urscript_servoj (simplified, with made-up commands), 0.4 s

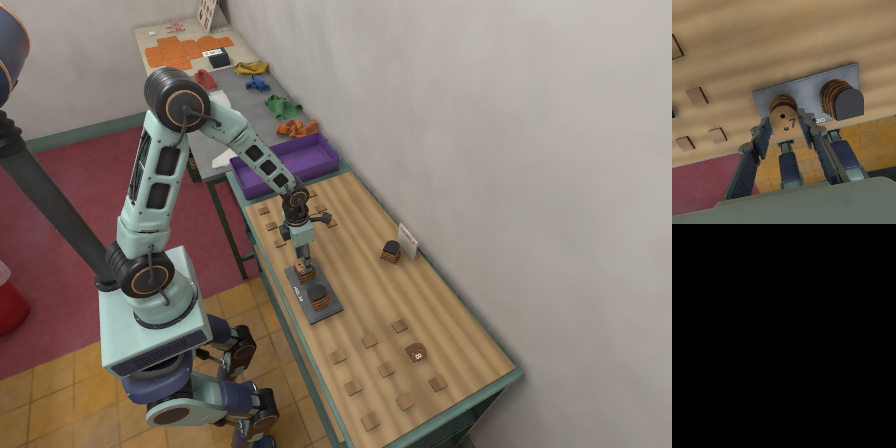R joints -15 27 -7 127 7 26 3, 402 59 105, 0 0 -100, 0 -100 0, 46. Torso joints 386. Base. Camera 216 -612 995, 28 62 -73, 90 -44 -3
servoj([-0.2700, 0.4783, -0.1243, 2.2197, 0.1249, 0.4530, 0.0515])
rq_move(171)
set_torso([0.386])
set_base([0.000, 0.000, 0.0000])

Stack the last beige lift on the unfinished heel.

servoj([-0.2594, 0.5270, -0.1112, 2.2208, 0.1355, 0.4033, 0.0431])
rq_move(148)
